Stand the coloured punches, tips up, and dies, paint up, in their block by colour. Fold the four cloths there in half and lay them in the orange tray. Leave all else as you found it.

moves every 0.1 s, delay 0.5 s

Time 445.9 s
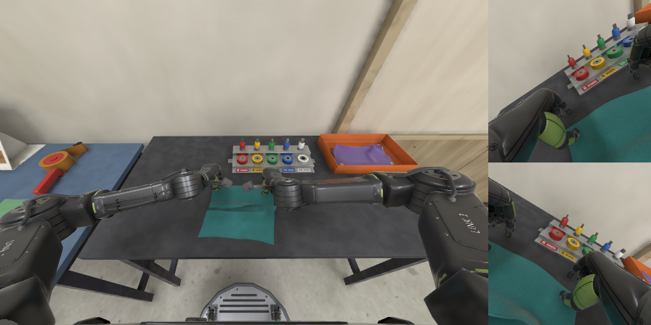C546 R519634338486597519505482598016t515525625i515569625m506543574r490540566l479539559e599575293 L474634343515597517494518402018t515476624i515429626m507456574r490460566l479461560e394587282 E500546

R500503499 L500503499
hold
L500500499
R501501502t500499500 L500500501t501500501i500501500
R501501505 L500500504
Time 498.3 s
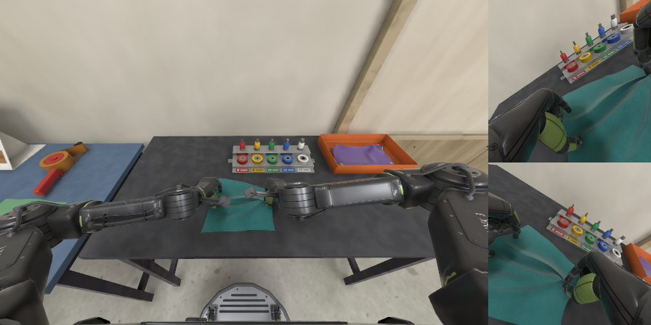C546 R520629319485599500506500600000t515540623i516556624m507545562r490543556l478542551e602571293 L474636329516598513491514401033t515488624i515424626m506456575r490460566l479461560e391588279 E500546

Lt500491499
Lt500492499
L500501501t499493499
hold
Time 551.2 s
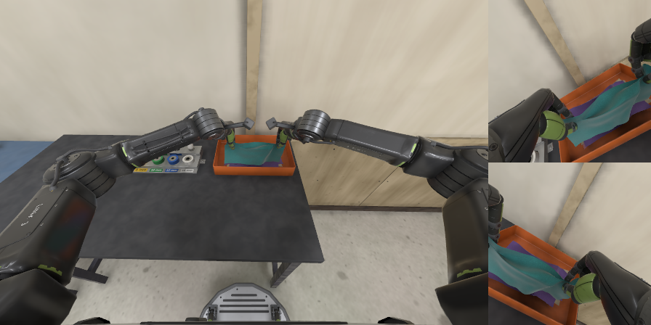C546 R534606368485598515502485599000t516540623i518555624m507545562r490543556l478542551e604562291 L487606369515598514498515401000t514463625i516448626m506455563r489457556l478458551e413573300 E500546

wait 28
R500501501 L500501501
R500504504 L500504504
R500507507 L500508506
R500509508 L500509508e504502501
R500509509 L500509509e505501502
R500509509 L500509510e506502502
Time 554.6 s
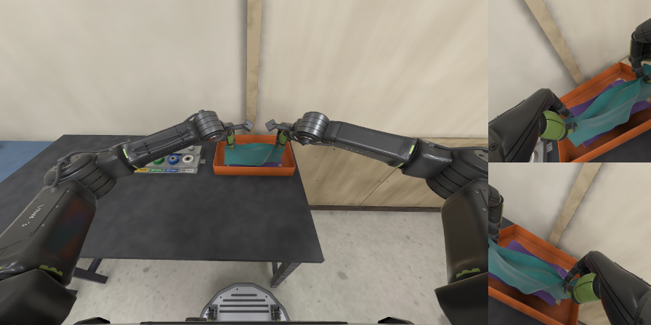C546 R534607368485598515502485599000t516540623i518555624m507545562r490543556l478542551e604562292 L487607369515598514498515401000t514463625i516448626m506455563r489457556l478458551e413573300 E500546

R501510509 L500509509
R500509509 L500509509
R500509509 L500510509
R500509510 L500510509
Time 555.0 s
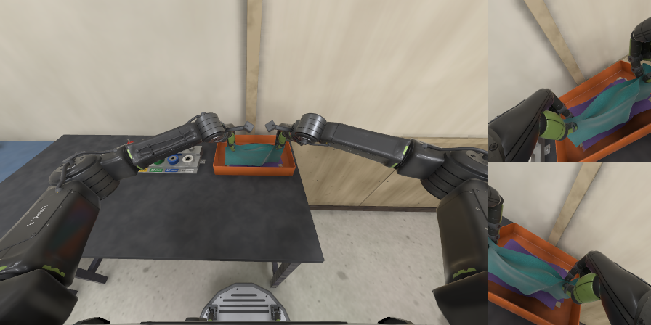C546 R534610371485598515502485599000t516540623i518555624m507545562r490543556l478542551e602564293 L487611372515598514498515401000t514463625i516448626m506455563r489457556l478458551e415574301 E500546

R500509510 L500509509
R499509509 L501509510
R500508509 L500509510
R500508510 L500508510
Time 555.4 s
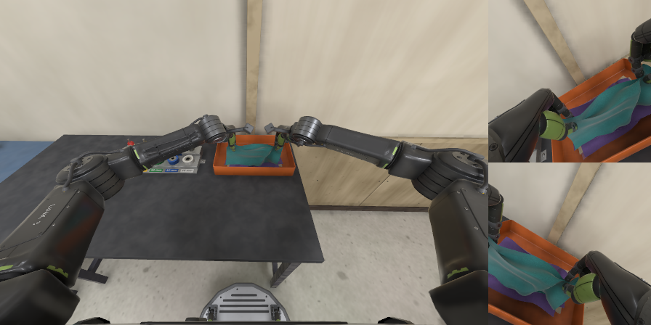C546 R535615376485598515502485599000t516540623i518555624m507545562r490543556l478542551e599566294 L487615377515598514498515401000t514463625i516448626m506455563r489457556l478458551e417576301 E500546

R500508510 L500508510
R500508510 L500509510
R499508510 L500509510
R500509510 L500508510
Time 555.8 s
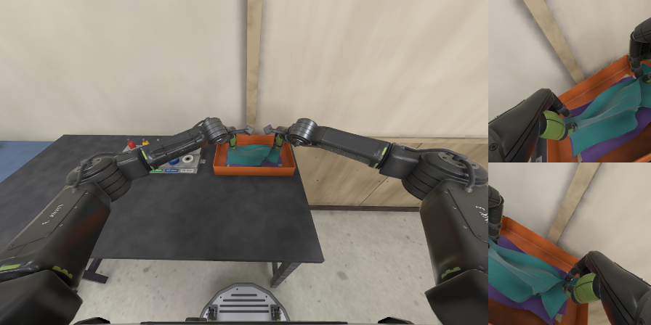C546 R535620380485598515502485599000t516540623i518555624m507545562r490543556l478542551e596568296 L487620382515598514498515401000t514463625i516448626m506455563r489457556l478458551e420578302 E500546

R500508510 L500508510
R500507510 L500508509
R500505508 L500506507
R499504505 L500503505500500499500
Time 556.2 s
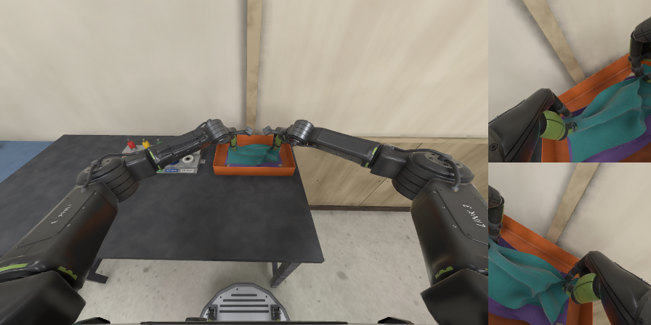C546 R535624385485598515502485599000t516540623i518555624m507545562r490543556l478542551e593570298 L487624386515598514498515401000t514463625i516448626m506455563r489457556l478458551e424579303 E500546

L500501502
hold
hold
hold
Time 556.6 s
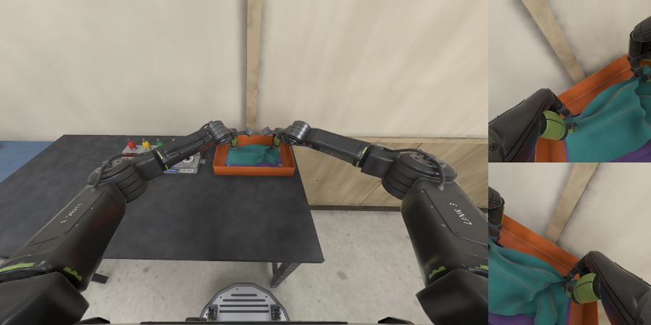C546 R535628390485598515502485599000t516540623i518555624m507545562r490543556l478542551e589572299 L487628391515598514498515401000t514463625i516448626m506455563r489457556l478458551e428580303 E500546

R500499501 L499499500
R500499503 L499499502
R500498503 L499499502
R501498503 L499499501
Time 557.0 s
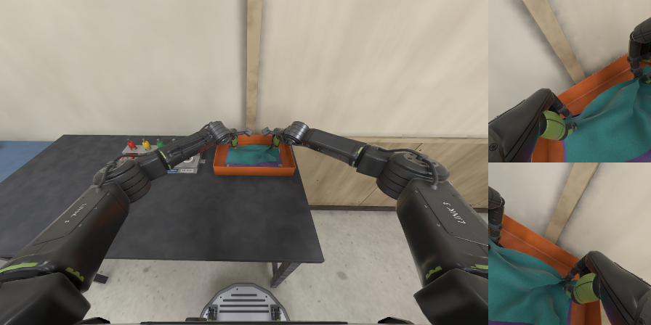C546 R535628391485598515502485599000t516540623i518555624m507545562r490543556l478542551e588572300 L487629392516598514498515401000t514463625i516448626m506455563r489457556l478458551e429581303 E500546

L500499500
hold
hold
hold
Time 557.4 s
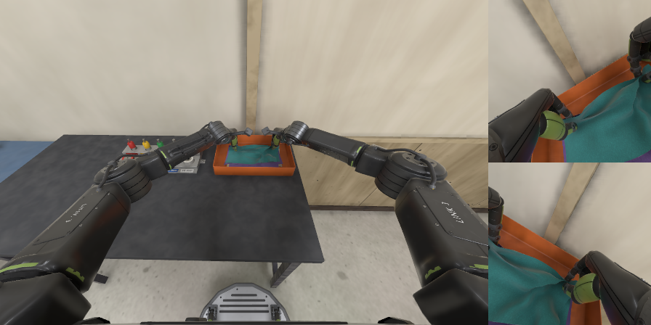C546 R535629392485598515502485599000t516540623i518555624m507545562r490543556l478542551e587572300 L487629393516598514498515401000t514463625i516448626m506455563r489457556l478458551e430580303 E500546

R500498499t501516494i501486494m500500501r499500501 L499498500t502489496i502511496m500500501r500500501l500500501
R500498500t500504498i500497498m500500502r500500503l501499503 L499499501t501498498i500500499m500501505
R499498501t500490501i499509501m500499507r500498508l501498507 L500499501t501508499i499487500m500502508r500502505l501501504
R499499501t500485501i499513501m500499510r500498505l500499505 L500499501t501512500i499483500m500500506r500503509l501502505
R499498501t499483501i498514501r500499503l500499503 L499498501t501513500i499483499m500500503
R499498501t500491500i499507500m499500505r500500502l500500502 L499497501t500507500i499492500m500500502
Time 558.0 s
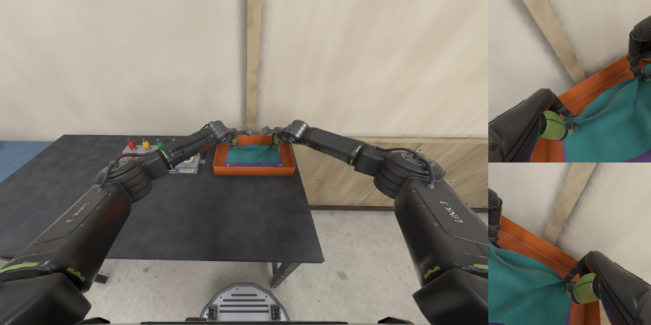C546 R535628393485598515502485599000t516540623i517555624m507545562r490543556l478542551e587572300 L487629394515598514498515401000t514463625i516448626m506455563r489457556l478458551e430580303 E500546

R499497501t500497500 L500497501m500500502l500500502
R500496501m500500501r500500502l500500502 L500496501m500500502r500500501
R500494500m500500501r500500502 L500495501i500501500m500500502l500500502
R500493500i500500501 L499493500m500500502
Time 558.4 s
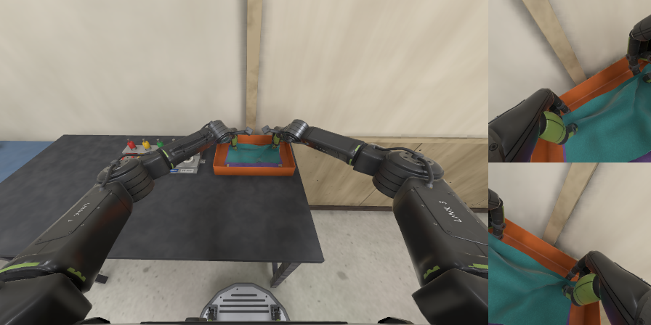C546 R535628394485598515503485599009t515530624i516565625m507543571r490541562l479540557e586572301 L487629395515598514498515401010t515471625i516435626m506456570r490460563l478460555e431580304 E500546

R500490499 L499490499
R500487499l501499501 L499487498
R499484498 L500485498l501501501e499491502
R499483497 L499483497
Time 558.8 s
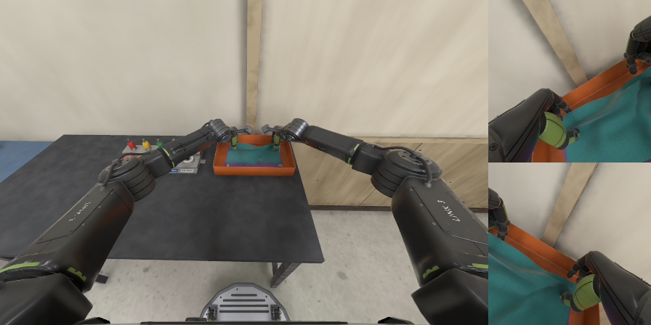C546 R535628395485598515502485599017t515524624i515569625m506544574r490541564l478540559e585571301 L487628396516598514498515401017t515476624i515430626m506456572r490460566l478460558e432579304 E500546

R499484496 L499484496
R500486496 L499486495
R500492496
R500496498 L499497498
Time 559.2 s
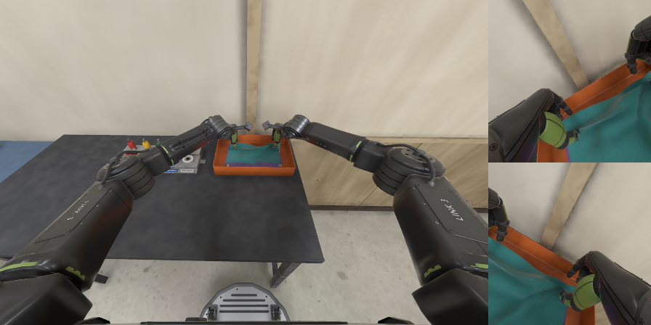C546 R536623395485598515503485599017t515525624i515569626m506543574r490541566l479539559e586569301 L487624396516598514498515401017t515476624i515431626m506456574r490460566l478460559e431577305 E500546

hold
hold
hold
hold
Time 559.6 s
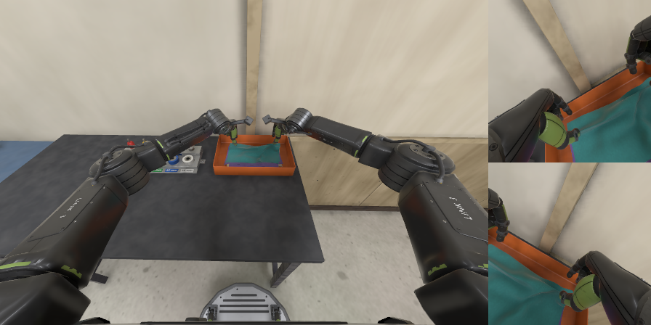C546 R535617394485598515502485599017t515525624i515569626m506543574r490541566l479539560e588566301 L487618395516598515498515401017t515476624i515431626m506456574r490460566l479461560e429574305 E500546

R499498498
hold
hold
hold
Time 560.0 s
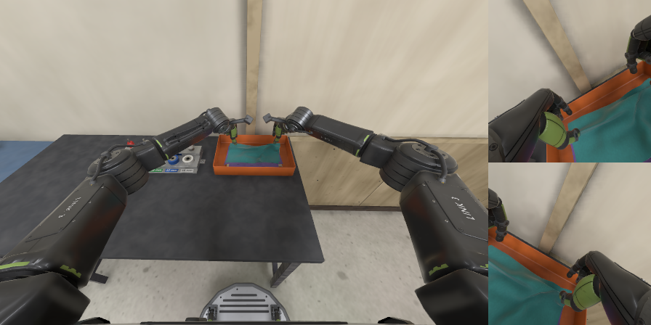C546 R535617394485598515502485599017t515525624i515569626m506543574r490541566l479539560e588566301 L487618395516598514498515401017t515476624i515431626m506456574r490460566l479461560e429574305 E500546

R500488493 L500487494
R500478487 L500476489
R501474481 L498472483
R502478478 L496475480
R502479478 L495478478
R501482480 L496481479500501501500e486492497
R501489487 L497488487e491492498
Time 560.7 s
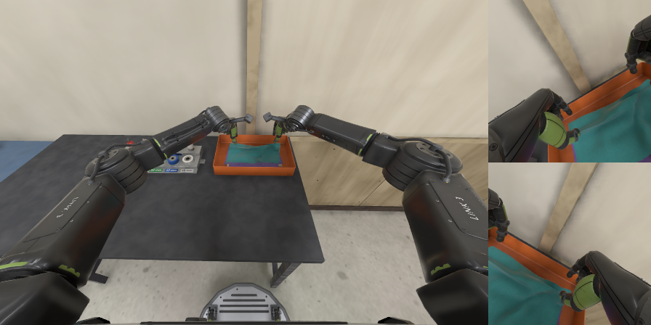C546 R535611391485598515502485599017t515525624i515569626m506543574r490541566l479539560e590564299 L487612392516598514498515401017t515476624i515431626m506456574r490460566l479461560e427573305 E500546

R500496495 L498495495
hold
hold
hold
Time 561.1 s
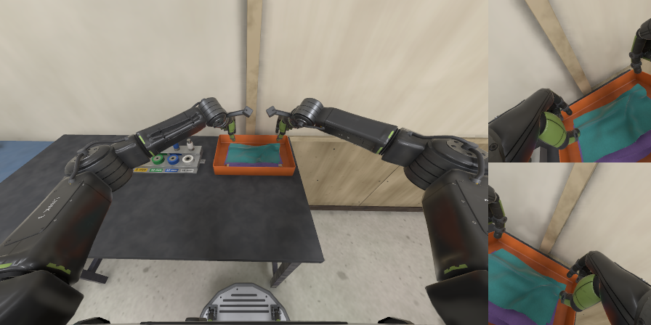C546 R536604383485598516502485599017t515525624i515569626m506543574r490541566l479539560e597560296 L486604384515598515498515401017t515476624i515431626m506456574r490460566l479461560e420570304 E500546

L500498498
R500498498 L500497498
L500497498
hold
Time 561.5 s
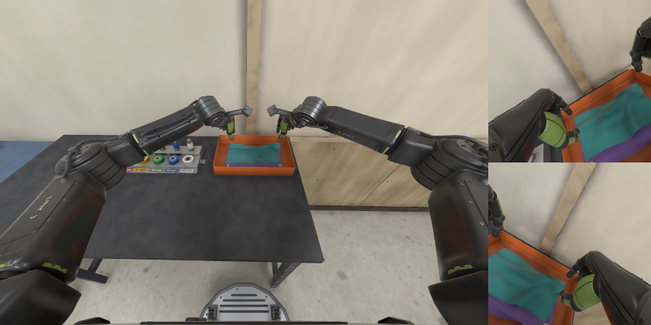C546 R536604382485598515502485599017t515525624i515569626m506543574r490541566l479539560e598560296 L486604383515598514497515401017t515476624i515431626m506456574r490460566l479461560e419569303 E500546

hold
hold
R501496492t500489500i500511500 L496496492t500512500i500488500
R504493485t500477500i500523500 L492493485t500524500i500476500
